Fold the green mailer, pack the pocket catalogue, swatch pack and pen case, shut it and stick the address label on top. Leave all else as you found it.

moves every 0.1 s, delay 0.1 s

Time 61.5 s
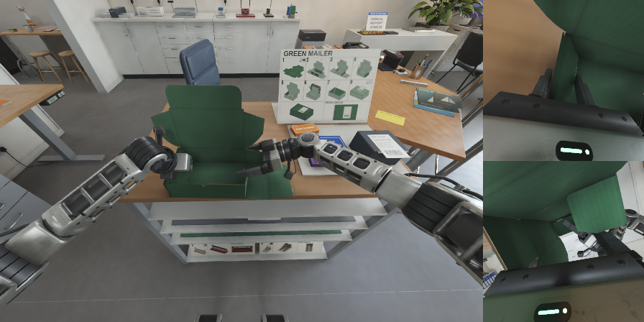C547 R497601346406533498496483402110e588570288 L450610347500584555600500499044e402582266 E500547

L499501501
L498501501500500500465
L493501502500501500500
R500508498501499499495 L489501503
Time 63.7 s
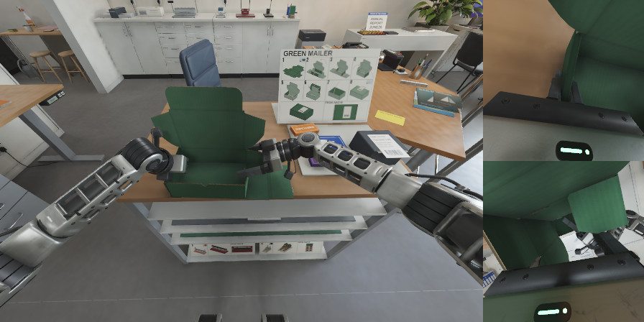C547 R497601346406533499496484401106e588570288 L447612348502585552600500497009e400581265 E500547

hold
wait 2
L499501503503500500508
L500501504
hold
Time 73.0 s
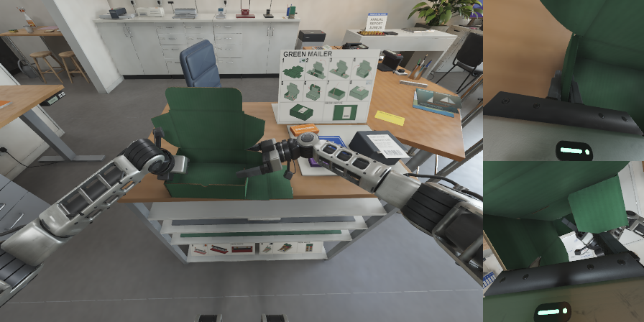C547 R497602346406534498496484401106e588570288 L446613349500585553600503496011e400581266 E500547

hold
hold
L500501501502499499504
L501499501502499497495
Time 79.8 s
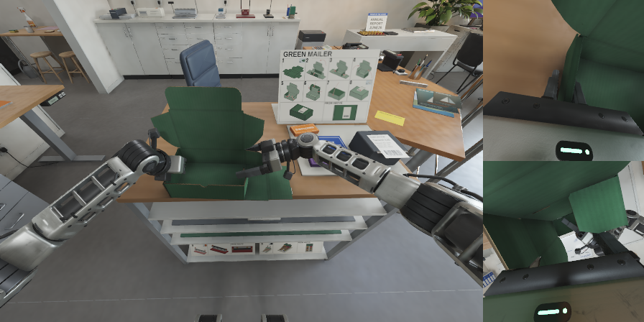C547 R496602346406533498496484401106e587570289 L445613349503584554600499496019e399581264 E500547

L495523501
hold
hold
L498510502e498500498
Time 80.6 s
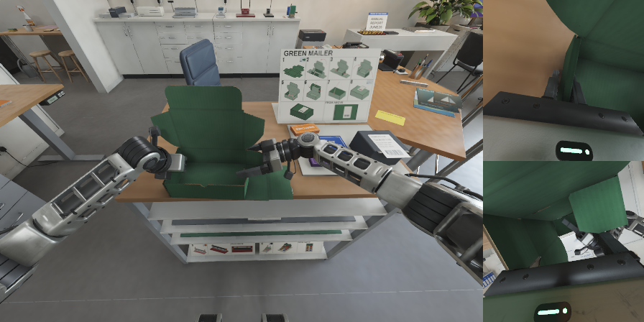C547 R497601346406533498496484401106e588570288 L446611348502585553600500496017e399580265 E500547

hold
hold
L500502500
L500506500
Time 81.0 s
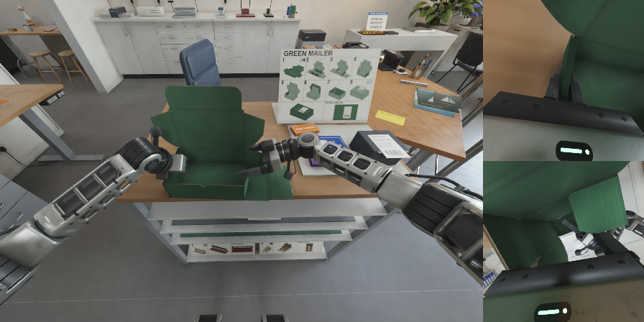C547 R497602345406533498496484401106e588570288 L447611348502584554600500496015e400580265 E500547

L500510500
L500514500
L499517500
L499518500
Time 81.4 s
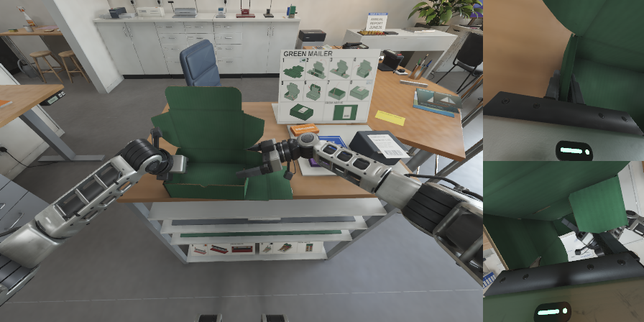C547 R497602346406533498496484401106e588570288 L447612349502584554600500496015e400581265 E500547

L499517500500499501496
hold
L499516501501500501495
hold
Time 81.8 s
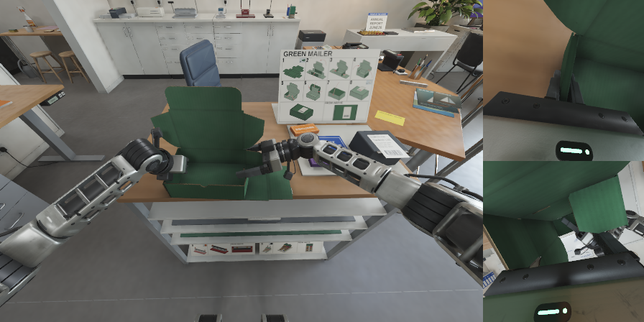C547 R497602346406533498496484401106e588570288 L447613349502584554600500496013e400581265 E500547

hold
L500516501501500500500
hold
hold
L500512500
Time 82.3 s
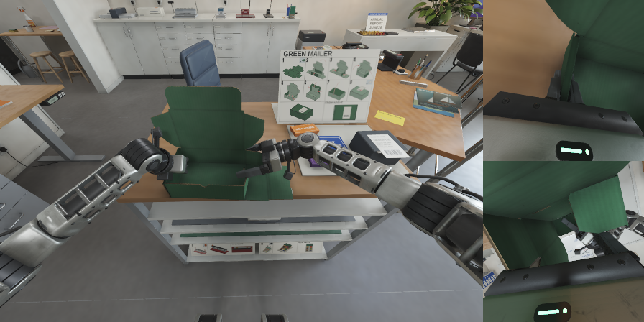C547 R497602346406533498496484401106e588570288 L446613349502585553600500497012e400581266 E500547

L499507500
L499503500
L499500500502502500500
L499502500
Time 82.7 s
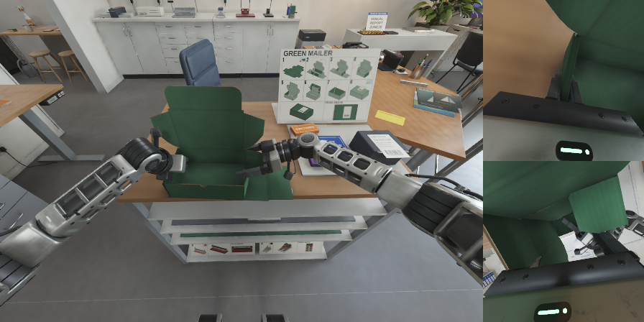C547 R497601345406533498496484401106e588570288 L446612348502585553600500497011e400581265 E500547

L499506501
L499510501
L499514501
L499517500
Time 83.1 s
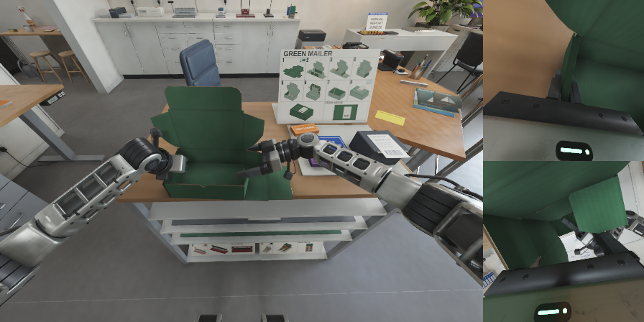C547 R497602346406533498496484401106e588570288 L446612348502585553600500497010e400581265 E500547

L499521500502501500504
hold
hold
L499521500
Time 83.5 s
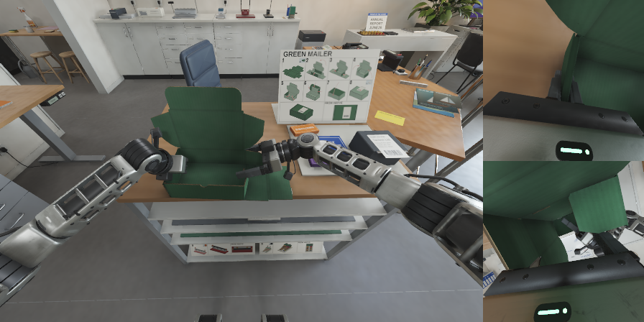C547 R497602346406533498496484401106e588570288 L446613349502585553600500496010e399581265 E500547

hold
hold
hold
hold
hold
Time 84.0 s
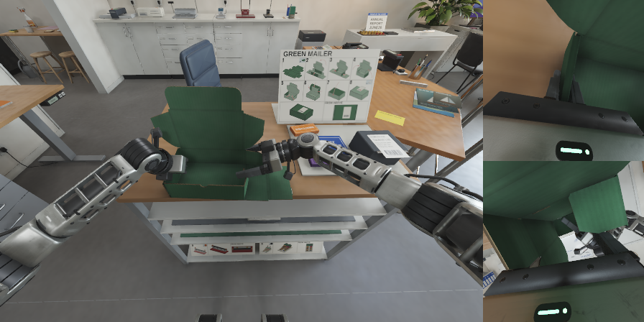C547 R497602346406533498496484401106e588570288 L446613348503585552600499496014e400581266 E500547

L498520501503500501512
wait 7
L500519501
L501519501
L503519501
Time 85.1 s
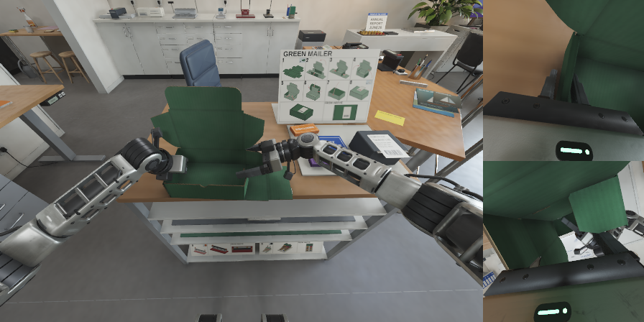C547 R497602346406533498496484401106e588570288 L446613348502585552600500496026e400581266 E500547

L504520501
L506520500
L506520500
L507520500
hold
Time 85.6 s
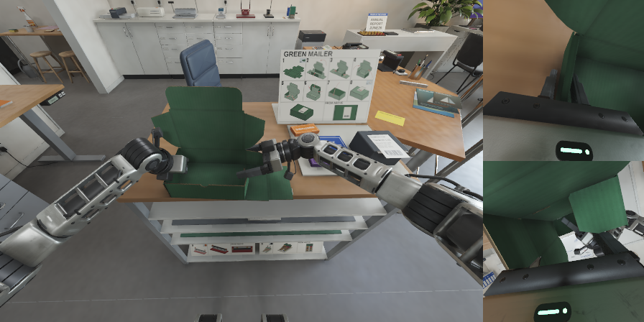C547 R497602346406534498496484401106e588570288 L447613348503585552600499495026e400581266 E500547

hold
L502509500
L498500501
L498498501
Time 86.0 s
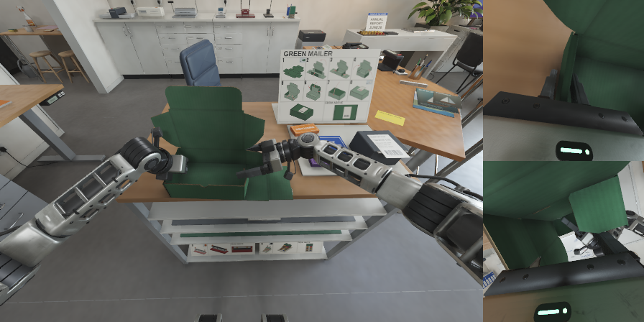C547 R497601345406533498496484401106e588570288 L447612348504586552600499494027e399580265 E500547

L498499502504498501482
hold
hold
hold
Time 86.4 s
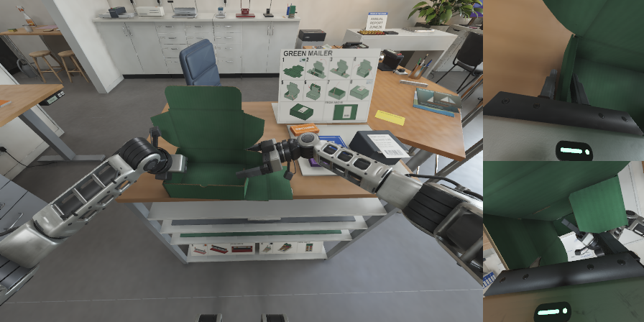C547 R497602345406533498496484401106e588570288 L446611348503584554600500496027e399581265 E500547

hold
hold
hold
hold
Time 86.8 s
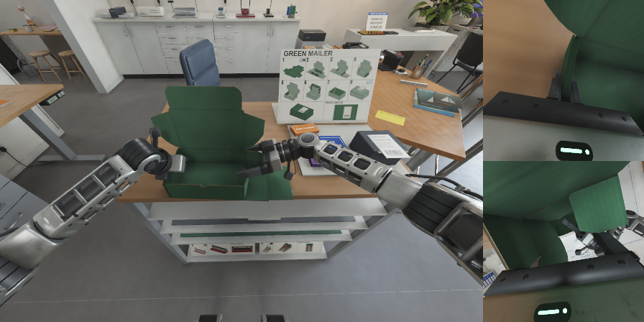C547 R497602345406533498496484401106e588570288 L446611348502584554600500496009e399581265 E500547

hold
hold
hold
hold
L500502500500501500504
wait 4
L500502500500500500497
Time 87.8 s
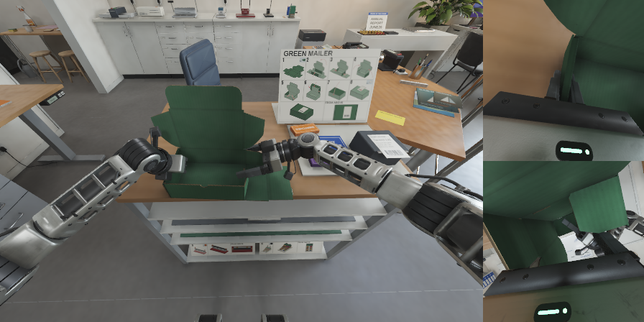C547 R497602345406533498496484401106e588570288 L446611348503584554600500495013e399581265 E500547

hold
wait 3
L499506500
L499510500
L499514500
